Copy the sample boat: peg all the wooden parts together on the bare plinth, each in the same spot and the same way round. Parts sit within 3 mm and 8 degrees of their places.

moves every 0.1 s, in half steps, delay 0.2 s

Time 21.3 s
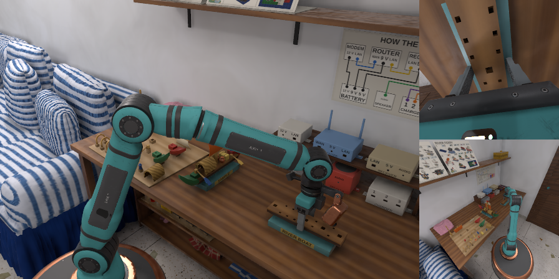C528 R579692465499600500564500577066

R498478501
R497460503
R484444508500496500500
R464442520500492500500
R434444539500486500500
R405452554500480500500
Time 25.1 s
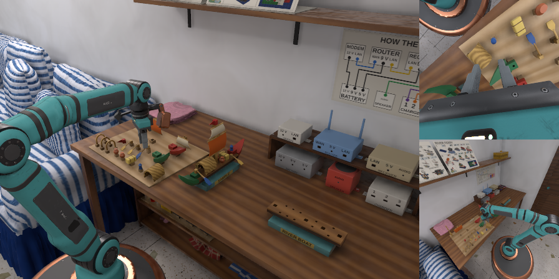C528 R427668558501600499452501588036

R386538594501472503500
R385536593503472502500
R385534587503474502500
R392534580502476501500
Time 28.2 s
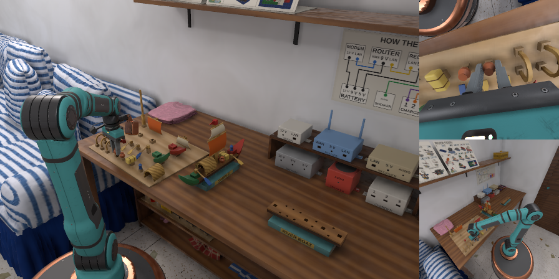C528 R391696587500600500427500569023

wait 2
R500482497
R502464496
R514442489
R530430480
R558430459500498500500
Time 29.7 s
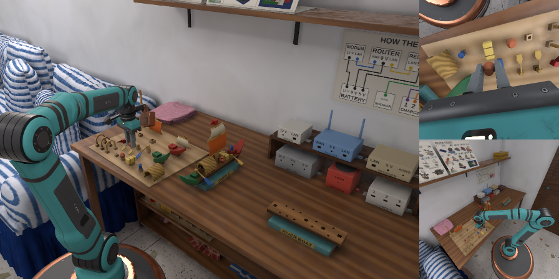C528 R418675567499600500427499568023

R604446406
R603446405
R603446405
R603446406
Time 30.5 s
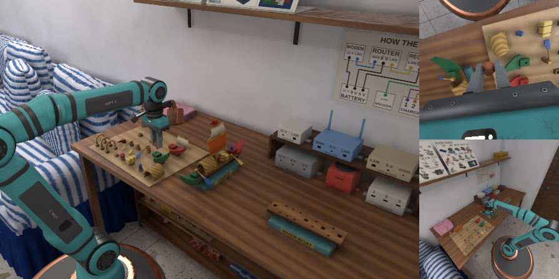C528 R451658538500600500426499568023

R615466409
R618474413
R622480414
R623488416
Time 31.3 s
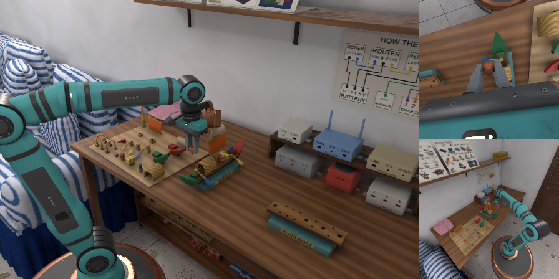C528 R489650511500600499425501567023

R630528433
R630534436
R631538437
R631542440499498498500
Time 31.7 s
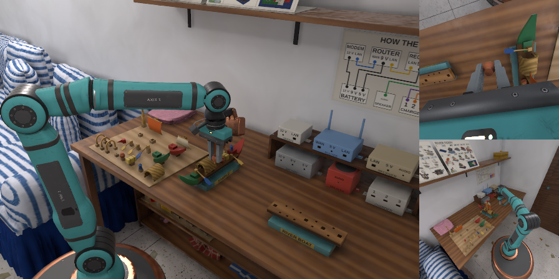C528 R509654500500600499425501566023

R631544443
R630546445
R629548444
R629546444
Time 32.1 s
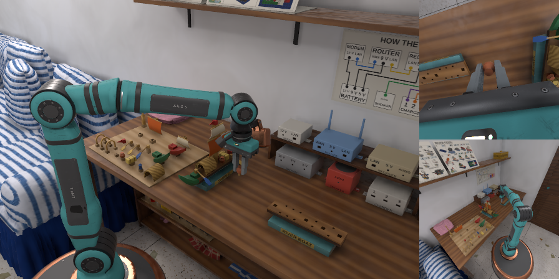C528 R530660491501600498425501566023

R627544442
R627540442497498497500
R628536440
R626530438
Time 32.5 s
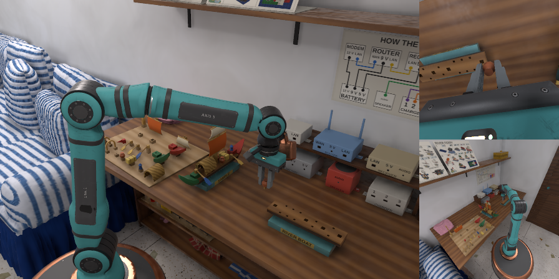C528 R551668482501600498425502566023

R626528435
R619526436
R610528438
R586534450
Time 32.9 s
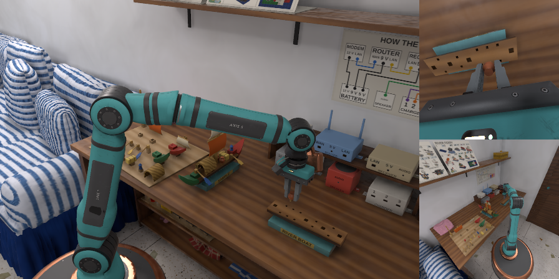C528 R572673472501600498424502565023

R561538464
R533534477
R515524490
R503514497
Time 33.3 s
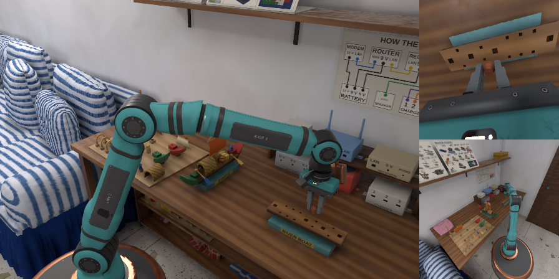C528 R586679464501600497424503565023

hold
hold
R497498500
hold
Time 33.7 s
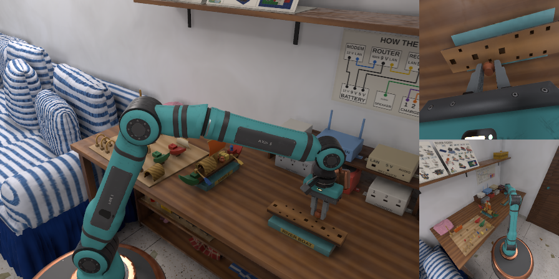C528 R587682463502600497424503565023

hold
hold
hold
R496494501
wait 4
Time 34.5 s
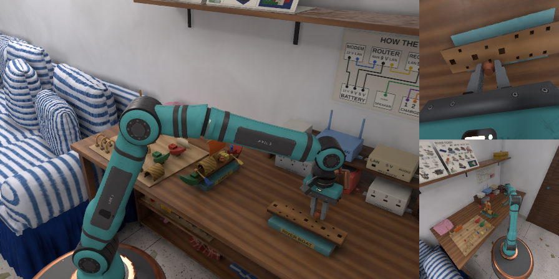C528 R587682463502600497424503565023

R497502500
R497506500
R497510500
R497510500
R497510500
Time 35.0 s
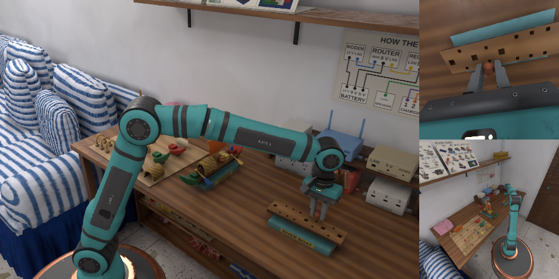C528 R587683463502600497424503565023

R497510500
hold
hold
hold
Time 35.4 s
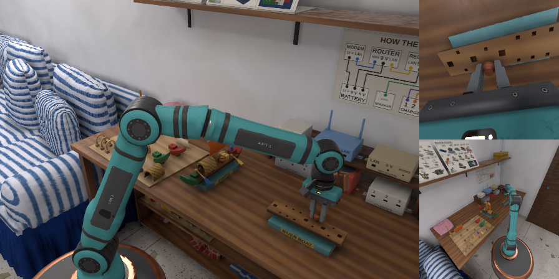C528 R587685463502600497424503565023

hold
R497502500
R497506500
R497510500
R498510501
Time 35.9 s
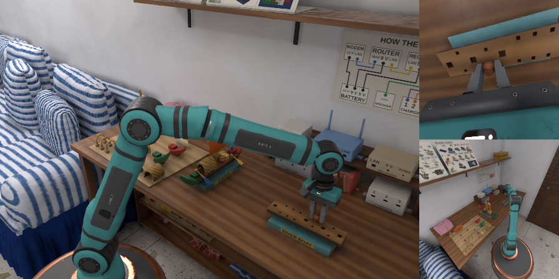C528 R587686463502600497424503565023

hold
hold
hold
R497500500500500500510
hold
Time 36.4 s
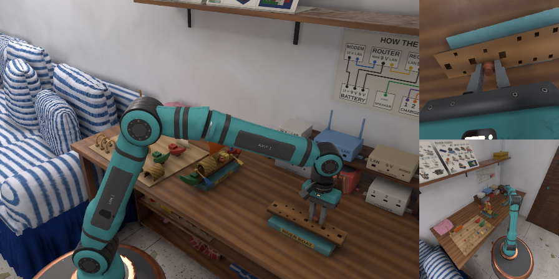C528 R587687463502600497424503565023

hold
hold
hold
hold
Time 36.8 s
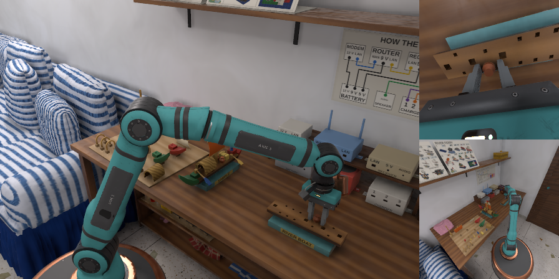C528 R587688463502600497424503565033

R500486500
R499474498
R497460500
R496450501
R487434506
R473420515
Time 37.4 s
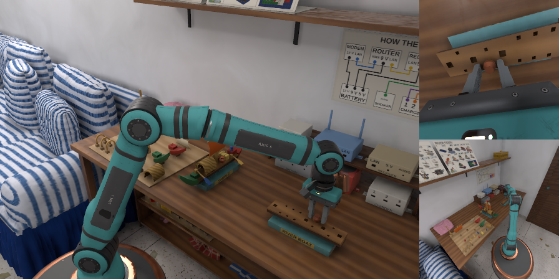C528 R587684463502600497424503565033

R445414531
R415420546
R392436555
R377450560500500500503
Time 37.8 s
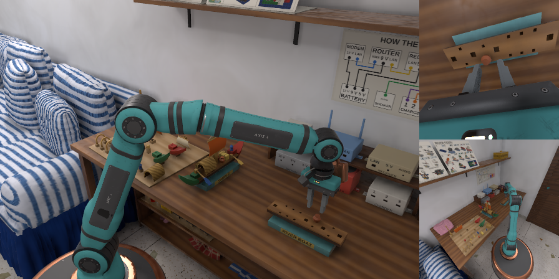C528 R582672466502600497424503565033

R370464560
R366470561503502500500
R363474558
R362476557
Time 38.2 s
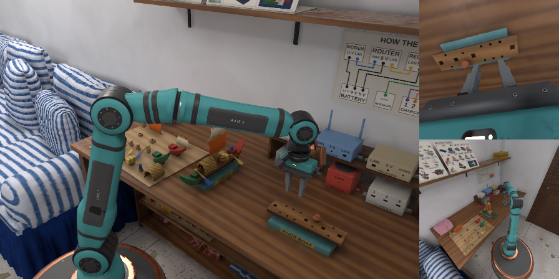C528 R563665476502600497424504565036

R363476555
R361476554
R362474554
R362476554501502502500
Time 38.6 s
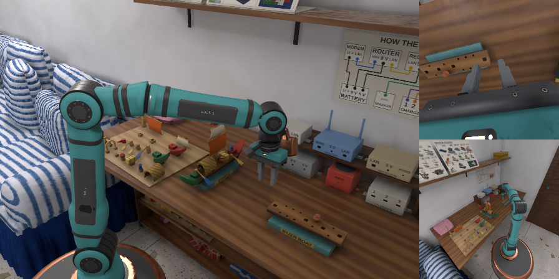C528 R542661485502600498425503566036

R362476554
R361478557
R363480559
R363484562
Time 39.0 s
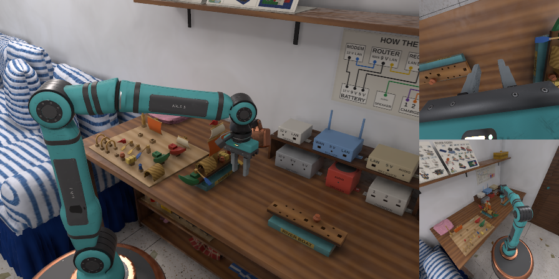C528 R520658494502600498425503566036

R366488565
R368492568501502501500
R369496573
R372500576
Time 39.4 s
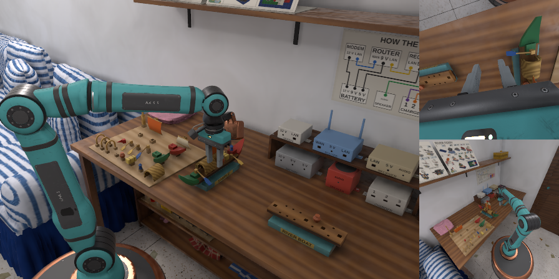C528 R498655504502600498425503566036

R374504581
R376508584
R379512587503500503500
R382516587
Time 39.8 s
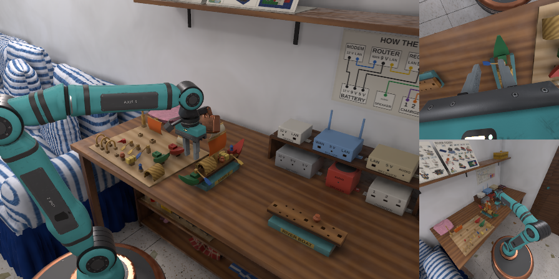C528 R478656516502600498426503567036

R385518590
R386522594504502502500
R387524596
R387526596
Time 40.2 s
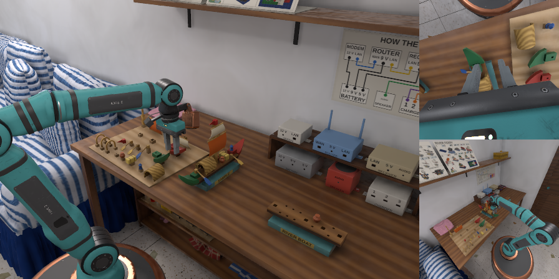C528 R459659530501600498426502567036

R391524597
R389526598
R389526598
R388526597
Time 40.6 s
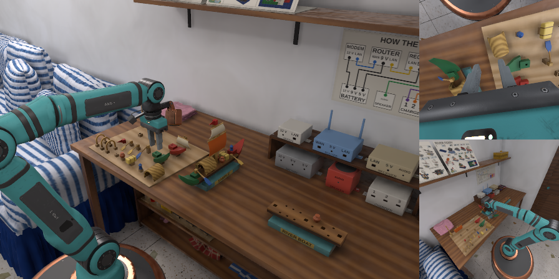C528 R442663546501600499426502568036

R387524596503502503500
R385526594
R383532591
R384540586
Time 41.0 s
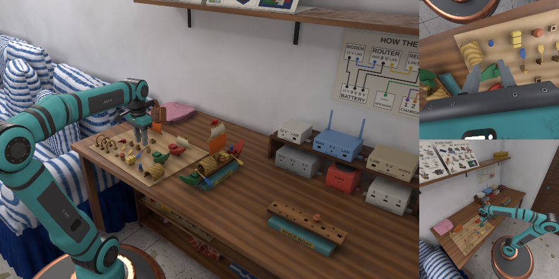C528 R424667561501600499427501568036

R393554575
R409566563
R435570544
R459566527
